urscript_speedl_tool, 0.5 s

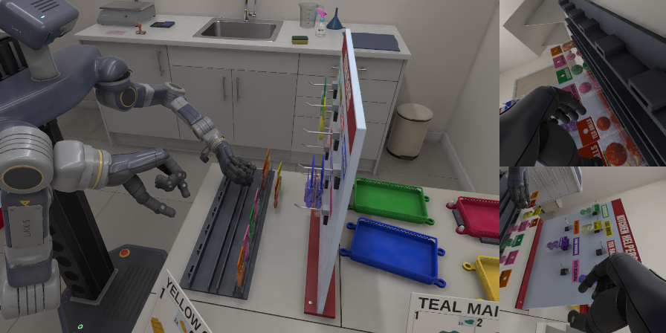R -130 405 439, 59 80 -11, 47 -23 86, 16, tips 15 25 125, 15 68 126, 7 44 74, -10 41 66, -21 39 60. L 0 695 878, 92 35 -18, 20 0 98, 63, tips 15 -8 124, 21 -86 126, 4 -86 126, -12 -87 122, -28 -88 109. Base. Camera 788, 0 60 80, 100 0 0

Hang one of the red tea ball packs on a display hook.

speedl(in_tool([0.000, 0.001, 0.000, 0.00, 0.00, 0.00]), a=5) # right
rq_move(213) # right
set_thumb([0.000, 0.000, 0.000]) # right
set_index([0.000, 0.000, 0.000]) # right
set_middle([0.000, 0.000, 0.000]) # right
set_ring([0.000, 0.000, 0.000]) # right
set_little([0.000, 0.000, 0.000]) # right
speedl(in_tool([0.041, 0.052, 0.032, -0.02, 0.03, 0.00]), a=5) # left
rq_move(87) # left
set_thumb([0.000, 0.000, 0.000]) # left
set_index([0.000, 0.000, 0.000]) # left
set_middle([0.000, 0.000, 0.000]) # left
set_ring([0.000, 0.000, 0.000]) # left
set_little([0.000, 0.000, 0.000]) # left
set_base([0.000, 0.000, 0.000])
